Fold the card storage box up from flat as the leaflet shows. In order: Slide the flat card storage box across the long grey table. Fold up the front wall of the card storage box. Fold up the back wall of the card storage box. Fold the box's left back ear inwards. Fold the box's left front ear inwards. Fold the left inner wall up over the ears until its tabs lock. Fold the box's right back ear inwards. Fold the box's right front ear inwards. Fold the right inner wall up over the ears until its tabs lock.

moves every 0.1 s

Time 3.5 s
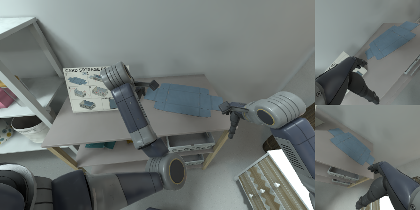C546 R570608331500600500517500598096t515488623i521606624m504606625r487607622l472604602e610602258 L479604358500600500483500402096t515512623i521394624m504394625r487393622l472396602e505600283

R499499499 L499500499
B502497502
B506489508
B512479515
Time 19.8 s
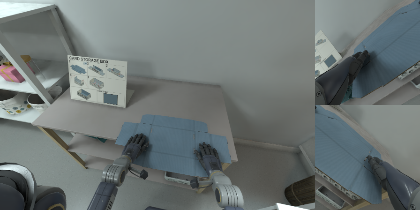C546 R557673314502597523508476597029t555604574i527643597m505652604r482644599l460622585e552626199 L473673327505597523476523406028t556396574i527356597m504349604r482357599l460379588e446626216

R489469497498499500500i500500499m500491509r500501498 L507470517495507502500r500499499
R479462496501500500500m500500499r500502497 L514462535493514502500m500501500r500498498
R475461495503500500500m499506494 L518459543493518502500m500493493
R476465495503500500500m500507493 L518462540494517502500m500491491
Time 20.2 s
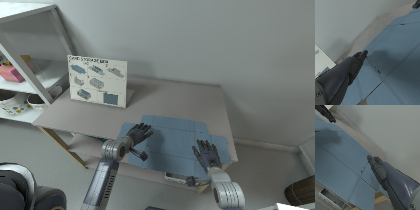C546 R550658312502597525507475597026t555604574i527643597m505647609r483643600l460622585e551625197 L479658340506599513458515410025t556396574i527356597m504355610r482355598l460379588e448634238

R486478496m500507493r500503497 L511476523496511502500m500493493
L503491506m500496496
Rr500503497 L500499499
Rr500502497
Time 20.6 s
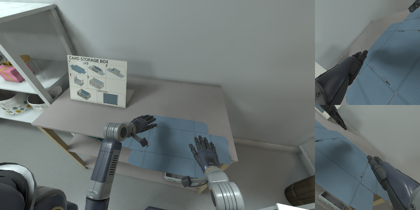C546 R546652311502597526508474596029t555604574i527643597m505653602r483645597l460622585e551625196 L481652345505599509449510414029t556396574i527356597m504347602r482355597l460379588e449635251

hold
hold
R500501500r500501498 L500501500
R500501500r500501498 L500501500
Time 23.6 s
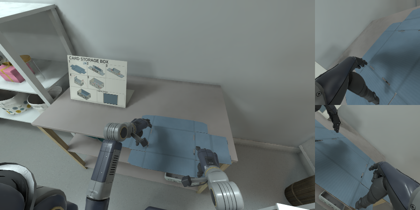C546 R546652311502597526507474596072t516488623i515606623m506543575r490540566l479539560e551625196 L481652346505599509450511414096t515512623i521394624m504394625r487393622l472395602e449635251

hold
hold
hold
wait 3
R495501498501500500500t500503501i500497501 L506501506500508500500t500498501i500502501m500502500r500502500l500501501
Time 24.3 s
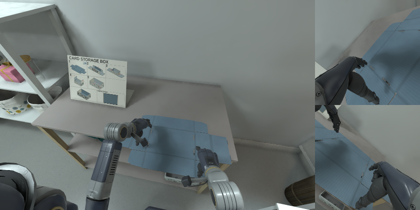C546 R546652311502597526507474596072t515488623i515606623m506543575r490540566l479539560e551625196 L481652346505599509450511414096t515512623i521394624m504394625r487393622l472395602e449635251

R490503497502500499500t500505501i500495502 L513502513499515501500t500497501i500504501m500504500r500504500l500503502
R489504497502500499500t500505501 L515502515499518502500t500495502i500506502m500502501
R489503497503499500500t500506501i500494501 L515501515499519502500i500504501m500504500r500503500l500501501
R489503497t500507502i500491502m500500499r500500499l500500499 L515501514499518502500t500493502i500505501l500502501
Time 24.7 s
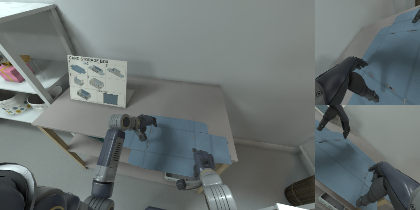C546 R542654310503596529507471595063t515494624i515600625m506543575r490540566l479539560e551624194 L488654352505600506429508430095t515508624i521399626m504397626r487397622l472398604e451634263

R489503496502500500500t500504500i500497500r500501500 L515501514499518502500t500498500i500502500r500503500l500502501
R489503496503500500500t500505501i500496501 L515502514500518502500t500495501i500501500
R489503497503499500500t500514501i500487501m501500497r500500498l500501498 L515502514500518501500t500489502i500504501m500502501r500504500l500501501
R488503497502499500500t500501499i500497499m501500500r500499500l500501500 L515502514499518501500t500499500i500501500m500502500
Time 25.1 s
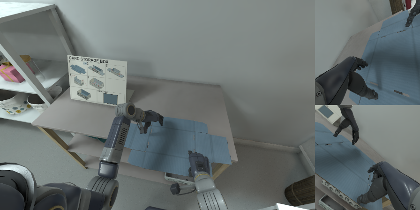C546 R537655309502594533506467594051t515501626i515592627m506543573r490541566l479539559e550622191 L494655359503600504412505453085t515501626i521402626m504400625r487400622l472402606e452631277

R489503496502500500500t500502499m500500501l500500501 L515501515499518502500t500492501i500505501m500504501r500504500l500502501
R489504497502500500500t500496498i500503498r500500501 L515501515499518502500t500506498i500499499m500503500r500502500
R489504497502499500500t500501499i500496494 L515502514499518502500t500501500m500501500r500503500l500503501
R489503496503499500500t500503495i500495493 L516502514500518501500t500490501i500505501m500504500l500502501
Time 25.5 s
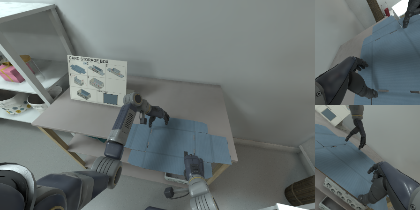C546 R532657308502594535505465593048t516503624i516589624m506543574r490540566l478539560e547620189 L501656365501600501402501479082t515501625i521404626m504403626r487404621l472404607e455623292

R489503496t499506492i499496492 L516501514500518501500t500500499i500503500m500504500r500504500l500502501
R489503497502500500500i499497493 L515501514499517502500m500505500
R489503497503500500500t500504493i500495493 L514502513499516502500i500499499r500502500
R489504496503499500500t501505491i501496493 L508501507500510501500t500502499i500497499m500501499
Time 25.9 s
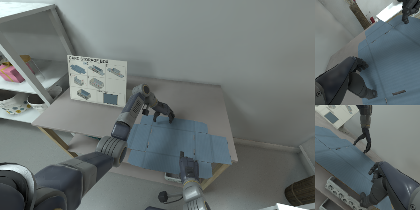C546 R527659307502592539505461592038t515509616i515582614m506543574r490540566l478539560e543618187 L508657372498600500400498506077t515499625i521407626m504408626r487408621l472406607e459612305

R489503496502499500500t501507498i501495500m500500499r500500499l501500499 L502499501t500491501i500503500m500503500
R489503496502500500500t500502497i501498496m500501500r500500501l501500500e492496498 L500499499t500498500i500502500m499500500
R489503497502500500500t499503500i500497499r500501500e491496498 Lt500494500i500503500m500502500
R493502498t500511497i501490496m500500498r500501498l500501498 L500500499t500503499i500499500m500499500
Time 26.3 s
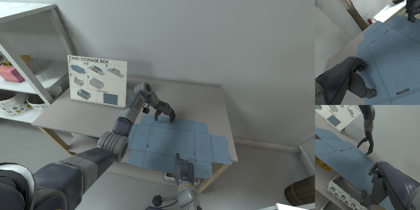C546 R522660306502591542504458591031t516514612i516577609m506544574r490540566l479539560e539616185 L509657373498600500400498509071t515495625i521409626m504409625r487408621l472406607e460610307

Rt500502498i499500500m500499500r499500500l500501500 Li500499500m500499500
Rt501507498i502492496m500500498r500500499l500500499
Rt501496497i500505499m500500501r500499501l500499501 Lt500502500
Rt500497497r500500501
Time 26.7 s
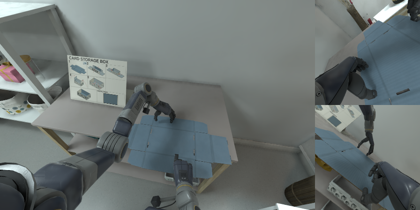C546 R521660306502591542504458591021t516521609i517571607m506544573r490540565l479539559e538616185 L509657373498600500400498509074t515498624i521408626m504409625r487408621l472406607e460610307

hold
R500499499 L499499498
R500499498 L499498498
R500499498
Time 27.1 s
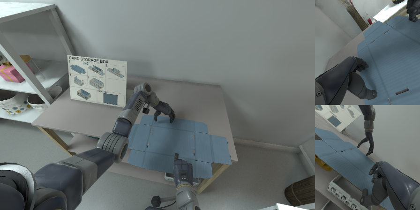C546 R521660306502591542504458591028t516517607i516577608m506544574r490540566l478539559e538615185 L508657372498600500400498509075t515498624i521408626m504408625r487408621l472406607e459611306

hold
hold
R500508498501499500500 L500506497
R500516496 L499512496
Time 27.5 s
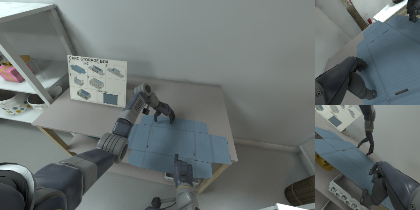C546 R521663305502591542503458590028t516517607i516577608m506544574r490540566l478539559e537615185 L508659372498600500400498509075t515498624i521408626m504408625r487408621l472406607e459611306

R500518496 L498515495
R500516498 L498513495
R501510507 L498509496
R503502516
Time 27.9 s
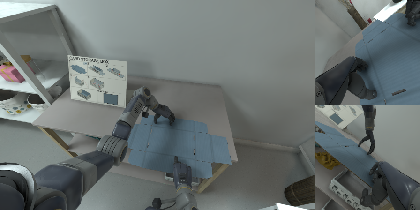C546 R522668308502590543503457590028t516517607i516577608m506544574r490540566l478539559e534615187 L508661372500600501400500508075t515498624i521408626m503408625r487408621l472406607e459613305

R503489515
R501476507 Lm501500501
R501463505 Li500501500
R502454509
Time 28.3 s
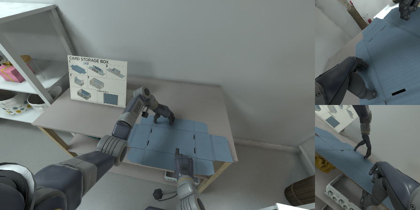C546 R523656312502590543503457590029t516516607i516577608m506544574r490540566l478539559e542620191 L508661372501600501400501508075t515499624i521408626m504408625r487408621l472406607e459613305

R502451513
R502451516
R503452520
R504454524 Lt500499500m501499501
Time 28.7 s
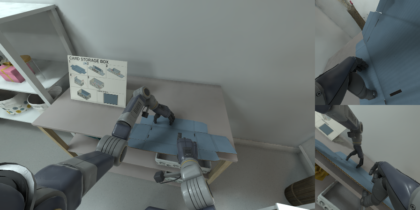C546 R524635320502590543503457590029t516516607i516577608m506544574r490540566l478539559e548629204 L508661372501600501400501508075t515499624i521408625m504409625r487408621l472406607e459613305

R505457528t501501499
R505465526
R501496504 Lm501499502
R497528479e484490448
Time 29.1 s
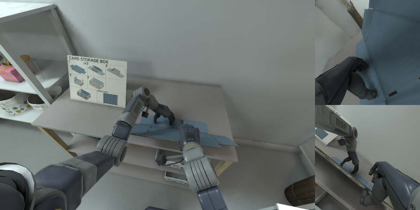C546 R524627325502591542503458590028t517517606i516577608m506544574r490540566l478539559e553634223 L508661371501600501400501508075t516499624i521408625m504409625r487408621l472406607e459613304

R495544469 Lt499498500m501498502
R496549471 Li500500499
R497552477 Lt500499500
R497555482t499500500 L499508497t500501500i500499500
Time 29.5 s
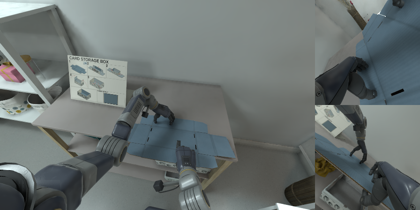C546 R523650314502590543503457590028t517517606i516577608m506544574r490540566l478539559e546624196 L508661372501600501400501508074t515498624i521409625m505409625r487408621l472406607e459613305

R498556486 L499500495
R499553490 L498491490m500498501
R499533494 L496488477
R498511496 L493492462
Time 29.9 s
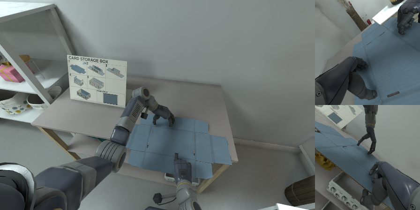C546 R522668310502590543503457590028t516517606i516577608m506544574r490540566l478539559e538619189 L507658364499600501400499509076t515498624i521408625m505407626r487408621l472406607e457616300

L492497452m499501499
L492500449
L494506462
Ri499499500 L497510479
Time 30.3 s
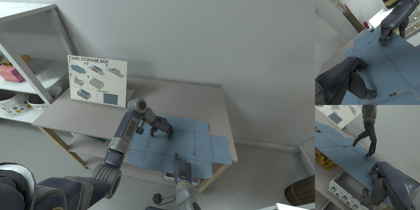C546 R522668310502590543503457590028t516517606i516577608m506544574r490540566l478539559e538619189 L504659346498600501400498509075t515498624i521408625m504408625r487408621l472406607e454628285

L498513490
L499513494
L499510495
L499510496
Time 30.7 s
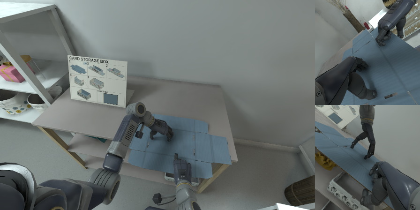C546 R522668310502590543503457590028t516517606i516577608m506544574r490540566l478539559e538619190 L504661345501600502400500508075t515499624i520408625m503408625r487408621l472406607e453629281

Lm501500501
Li501501500
Lt500499500m502500501
hold
R501500500i500501500
Li501501501m502500502
hold
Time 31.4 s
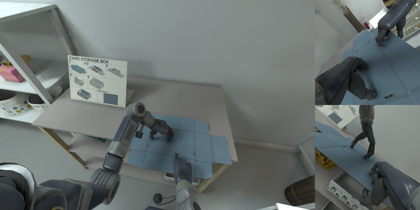C546 R522668310502590543503457590028t516517606i516577608m506544574r490540566l478539559e538619190 L504661345501600502400501508075t515499624i521408625m504408625r487408621l472406607e453629281

hold
R500500500
Ri500499500
R500497500
R500490500 Lt500498501
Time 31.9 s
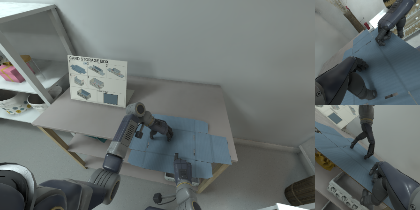C546 R522667310502590543503457590028t516517606i516577608m506544574r490540566l478539559e538619190 L504661345501600502400501508075t515499624i521408626m504408625r487408621l472406607e453629281

R501483502499500500500
R502478505497501500500 Li501500500m502499502
R502475509496502500500 Lt500499500i501499499m501500501
R502475512496502500500 Lt500495500i500501500m500501500
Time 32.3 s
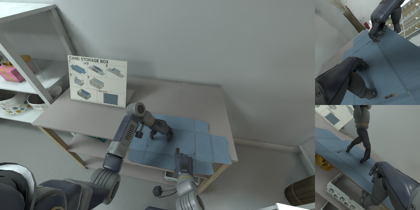C546 R523658313502592538505461592029t516516607i516577608m506544574r490540566l478539559e543622193 L504661345501600502400501508075t515498625i522408625m504408625r487408621l472406607e453629281

R503476515496502500500 Lt500489500i499504500m500503500
R504479518496502500500 Lt501486500i499506501m501504500
R504482521497501500500 Lt501489500i500505500m501503500
R505486524497501500500 Lt501494500
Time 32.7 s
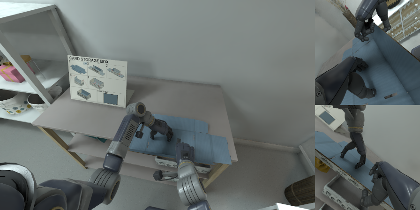C546 R524650320503594534507466594029t516516607i516577608m506544574r490540566l478539559e546629205 L504661345500600501400500508069t514493624i520408625m504410624r487408621l472406607e453629282

R505490526497502501500 Lt501498500i500503500m500500501
R505494527497502501500t500502499 Lt501500501
R506498527496502500500t500503498 Lt501501500i501502501m500499501
R506502527496502500500 Lt501502500i501501501
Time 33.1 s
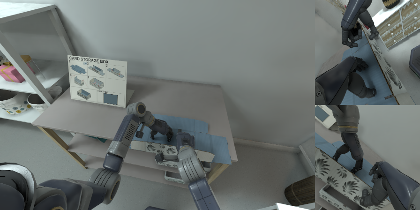C546 R526648331503596528510472595029t516517607i516577608m506544574r490540566l478539559e552634223 L504661345500600502400500508069t515494625i520409625m504410625r487408621l472406607e453629282

R506506527497502500500
R506510525497502500500 Lt500503500
R505508519497501501500
R503500510
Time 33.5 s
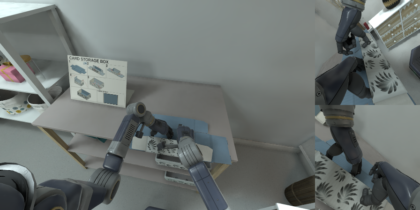C546 R528651339503597524511476596027t516518606i516577608m506544574r490540566l478539559e558635236 L504661345500600501400500508069t515494625i520409626m504410625r487408621l472406607e453629281

R501487500497499500500 Li501500500
R498471490495497500500t499499500
R502470497490493500500 Lm500498501
R512485523482488499500t500498500e517485561
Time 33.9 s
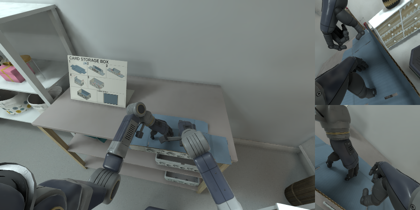C546 R529641339502599512503488599027t516518606i516577608m506544574r490540566l478539559e561634246 L504661345500600501400500508069t515494625i521409625m504410625r487408621l472406607e453629282

R519497544477485499500e519474576 L498510497501500502500t500503500
R520502551477484499500t501499500 L498510497506500501500
R519508550482488499500t500499500 L498510496510501501500
R514518547491494500500 L498511495512501501500
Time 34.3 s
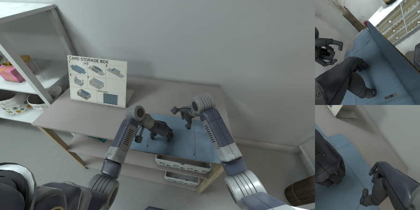C546 R537644359504598482484519597028t516517606i516577608m506544574r490540566l478539559e568620276 L504661344502599513400500508071t515495625i521409625m504409626r487408621l472406607e452631276

R511529545 L498511495513500501500t500503500
R510534545 L498512496513500501500
R509530538 L499512497510500502500
R505517520 L499512499505500503500
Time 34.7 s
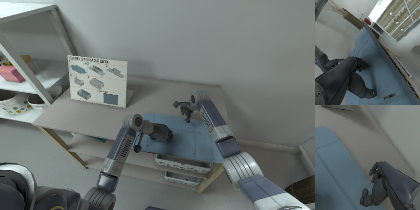C546 R540656377504598480483520596028t516517606i516577608m506544574r490540566l478539559e566612288 L504661344504596529400501508073t514496625i520408625m504409626r487408621l472406607e451634267

hold
hold
R502502500
R501505501
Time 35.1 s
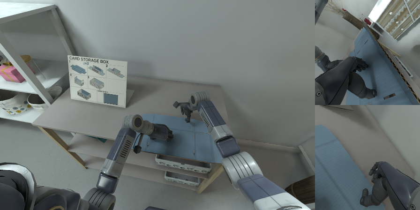C546 R541657377504598481483519597028t516517606i516577608m506544574r490540566l478539559e566611288 L504661344504595530400501509073t515496625i520408625m504409626r487408621l472406607e451634267

R500511501
R500516501
R501518501
R500515499
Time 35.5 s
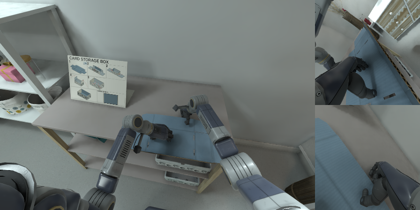C546 R541664378504598481483519597028t516517606i516577608m506544574r490540566l478539559e565612288 L504661344504595530400501509073t515496625i520408625m504409626r487408621l472406607e451634267

R499508494
R498502489
R498501486
R498496487
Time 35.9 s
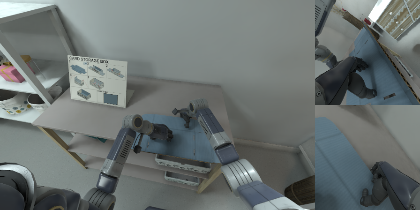C546 R540664373504598482483519597028t516517606i516577608m506544574r490540566l478539559e565616284 L504661344504595530400501509073t515496625i520408625m504409626r487408621l472406607e451634267

R498487489
R498480489
R498479486
R497480484
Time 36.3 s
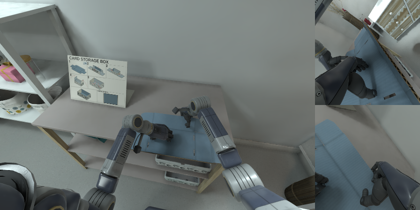C546 R539656368504598482483518597030t516517606i515581609m506544574r490540566l478539559e567618281 L504661344504595530400501509073t515496625i520409625m504409626r487408621l472406607e451634266

R496482480501500501500i501495498e506507489
R496486477503500501500i501494498
R495491474506500501500i501492497
R495496472507499502500m501500501
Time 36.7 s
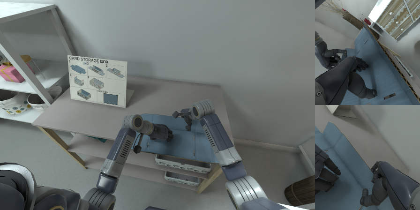C546 R537649359502599490484510598030t516517606i515582608m506543573r490540566l478539559e568623273 L504661344504595530400501509073t515496625i520409625m504409626r487408621l472406607e451634266

R495501471507499502500i502490497
R495506471507500501500i502490497
R495511472507500502500i502489497m500501502
R496511479508500503500t499494506i500498508m500501503
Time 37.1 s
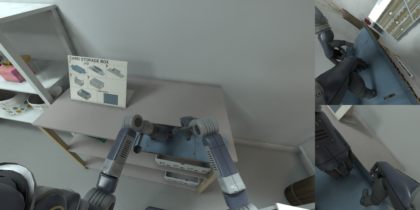C546 R535651348499600503484497599028t516517607i516576607m507543574r490540566l478539559e565631256 L504661344504595530400501509073t515496625i520409625m504409626r487408621l472406607e451634267

R501506493512501504500t500490514i499510520
R506503504515502505500t498480517i499520518m499500500
R507503508516502506500t500478511i502513510
R508503509515503506500t500483503i501511500m499500499
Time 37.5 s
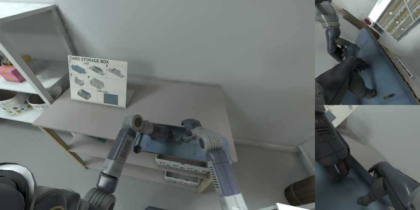C546 R537651350492596526487473596060t515494624i516595627m506544575r490540566l478539559e560635242 L504661344504595530400501509073t514496625i520408625m504409626r487408621l472406607e451634267

R508504509515503506500t501490499i500511498
R507506508513503505500t500496499i499510497
R505510504i499507498m500499500
R502511501
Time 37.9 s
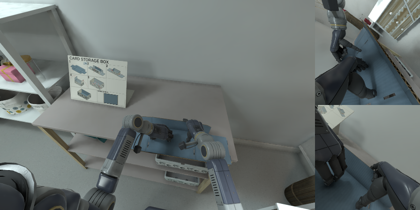C546 R539653353488591540492459591073t515488623i516608623m506544574r490540566l478539559e556635234 L504661344504595530400501509073t514496625i520408625m504409626r487408621l472406607e451634267

R501513500500500500500
R500515500
R500518500i500494503
R500519499i500491504m501501500
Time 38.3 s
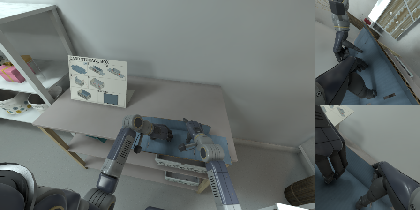C546 R539655354488590542493457590075t515488623i515614620m506543574r490540566l478539559e556635234 L504661344504595530400501509073t514496625i520408625m504409626r487408621l472406607e451634267

Ri500487505
Ri500486506m501501501
Rt500499500i501483507
Ri501482507
Rt501499500i502481507m500502502 L500507501
Ri502479507 L500497501
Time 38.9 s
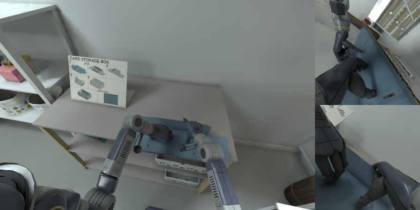C546 R539655354488590543493456590075t515488623i514613620m507542573r490540566l478539559e556635233 L504661344503595530400501508074t514497625i520407625m504409626r487408621l472406607e451634267

Rt501499500i502478507 L497483504497497500500
Ri502477507m500503503 L489468513491488492500t500503500i500498500m500497500r500497500l500498499
Ri502478507 L481462520486481485500t500507500i500494500m500494500r500494500l500496498
Ri502478506 L478461522484479483500t500514499i500486499m500486500r500487500l500490495
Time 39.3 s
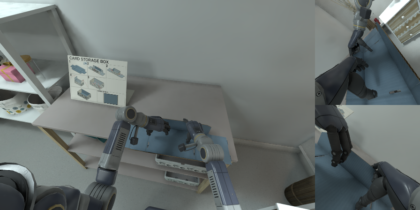C546 R539655354488590543493456590075t515487623i515610622m507542573r490540566l478539559e556635233 L499649348511598519401513491079t515500625i521406626m504406626r487405622l473406607e451633273

Ri502476506m500503504 L478464525486478482500t500512498
Rt501501500i502476507 L480470535491476482500m500492499r500492500l499492496
Rm499504504 L481477544497474484500
Ri502480506m499504504 L482483548500472486500
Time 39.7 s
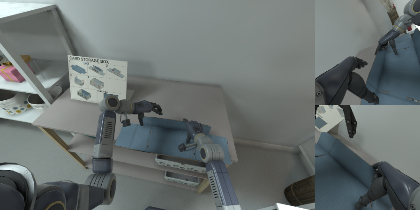C546 R539655354488589543493456589075t515487623i515611621m506542573r490540566l478539559e556635232 L490635363532594513418534454096t515512623i521396625m504394625r487393622l472396602e451630280

Ri502478506m499504505 L484490549502471487500
Rm500504505 L488498551503470490500
Rt499500500m500505505 L492503544503473494500
Ri500481505m500505505 L497503523503485498500
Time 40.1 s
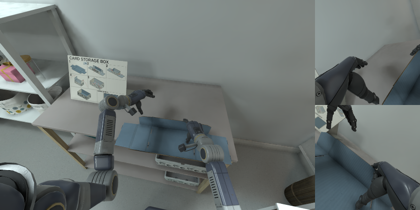C546 R539655353488589543493456589073t516488623i516609622m506543574r490540566l478539559e555635232 L485633385538588530451546426096t515512623i521396625m504394625r487393622l472396602e453629281

Ri500482505
Rt499500500
hold
Rm500505504
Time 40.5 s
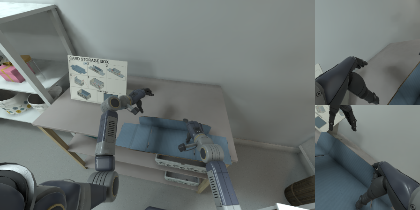C546 R539655353488590543493456590073t515488623i515610621m506543574r490540566l478539559e556635232 L484633386536587533454548425096t515512623i521396625m504394625r487393622l472396602e453630280

L502501500
Rt499500499 L502502501
Ri501481506 L502502501
Rt499499499
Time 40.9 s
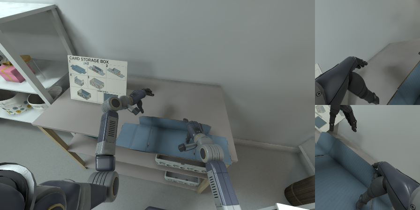C546 R539656353488590543493456590075t515488622i515612621m506544574r490540566l478539559e556635232 L485634387536587533454548425096t515512623i521396625m504394625r487393622l472396602e453630280

Rt499496498
hold
hold
Rt499497499m500503504
Rt500497499
hold
hold
hold
hold
hold
Ri502478507
hold
Rm500503503
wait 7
Rm500503502
hold
hold
Rt501497499
Rm500502503
hold
hold
Rt500498499
hold
hold
hold
hold
hold
hold
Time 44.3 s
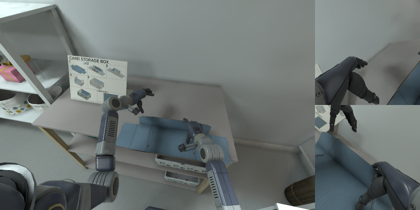C546 R539656353488589543493456589078t515485621i515612621m506544575r490540566l478539559e556635232 L485634386536587533454548425096t515512623i521396625m504394625r487393622l472396602e453630280

L501514501
L502528502
L502533502
L501530499500501500500
